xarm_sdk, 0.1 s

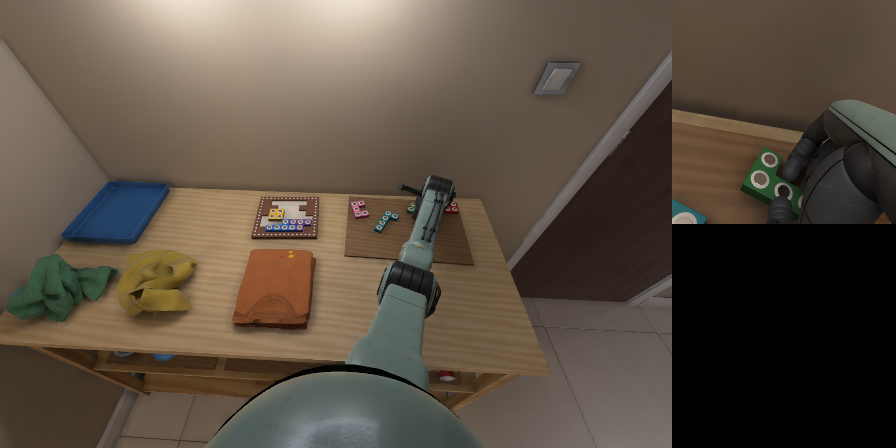R 847 -237 21, 7 12 -99, 89 -45 1, 9, tips 22 35 129, 24 74 131, 8 52 88, -13 49 78. Base. Camera 109 6 765, 66 5 -75, 8 -100 0
arm.set_servo_cartesian([847.1, -236.5, 21.0, 179.6, -8.0, 63.0])
arm.set_gripper_position(63)
arm.move_thumb(22.5, 35.2, 129.0)
arm.move_index(24.0, 73.6, 131.1)
arm.move_middle(8.1, 52.2, 87.7)
arm.move_ring(-13.2, 48.6, 77.8)
base.move(0.0, 0.0, 0.0)

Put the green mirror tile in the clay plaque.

arm.set_servo_cartesian([847.1, -233.7, 35.7, 179.0, -8.0, 63.1])
arm.set_gripper_position(0)
arm.move_thumb(23.4, 50.2, 122.1)
arm.move_index(26.5, 58.6, 123.1)
arm.move_middle(8.1, 52.2, 84.0)
arm.move_ring(-13.2, 48.6, 74.6)
